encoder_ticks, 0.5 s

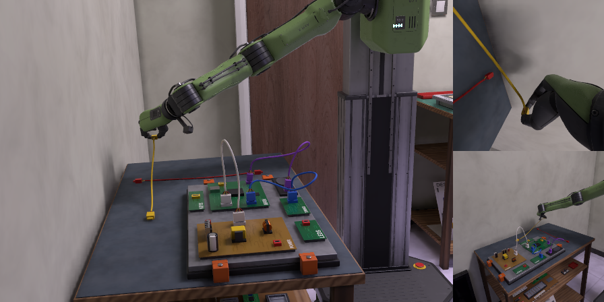R joints 12 61 38 -80 37, 174 -795 915, -77 -7 -63, 8 -100 1, 5, tips 15 32 124, 15 60 125, 7 45 63, -10 43 56. Torso joints 741. Base. Camera 1671 -613 1271, -96 3 -27, 4 100 -5
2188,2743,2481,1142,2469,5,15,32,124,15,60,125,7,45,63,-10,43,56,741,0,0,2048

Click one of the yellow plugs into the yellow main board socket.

2186,2740,2478,1149,2473,0,17,52,117,19,41,118,7,45,63,-10,43,56,799,0,0,2048
